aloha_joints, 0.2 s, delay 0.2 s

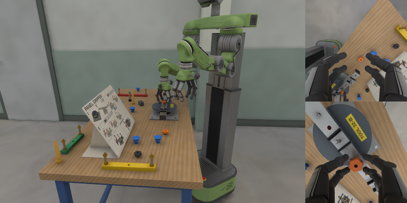R joints -29 -12 79 41 126 140 44, 463 12 122, -1 0 -100, -35 94 0, 33, tips 19 -25 146, 18 25 146, -18 25 146, -18 -24 147. L joints 17 9 89 20 106 163 -87, 538 339 260, 0 0 -100, 100 7 0, 46, tips 18 31 146, 18 -31 146, -18 -31 146, -18 31 146. Torso joints 771. Base. Camera 1126 1099 572, -44 -84 -33, -88 47 -2
[0.300, 0.162, 1.545, 0.356, 1.858, 2.852, -1.515, 0.37, 0.018, 0.031, 0.146, 0.018, -0.031, 0.146, -0.018, -0.031, 0.146, -0.018, 0.031, 0.146, -0.502, -0.206, 1.381, 0.722, 2.201, 2.441, 0.771, 0.27, 0.019, -0.025, 0.146, 0.018, 0.025, 0.146, -0.018, 0.025, 0.146, -0.018, -0.024, 0.147, 0.771, 0.000, 0.000, 0.000]

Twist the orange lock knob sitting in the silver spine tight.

[0.300, 0.168, 1.553, 0.344, 1.854, 2.856, -1.518, 0.37, 0.018, 0.031, 0.146, 0.018, -0.031, 0.147, -0.018, -0.031, 0.147, -0.018, 0.031, 0.147, -0.507, -0.242, 1.493, 0.606, 2.255, 2.353, -0.127, 0.26, 0.019, -0.025, 0.146, 0.018, 0.024, 0.146, -0.018, 0.025, 0.146, -0.018, -0.025, 0.147, 0.769, 0.000, 0.000, 0.000]
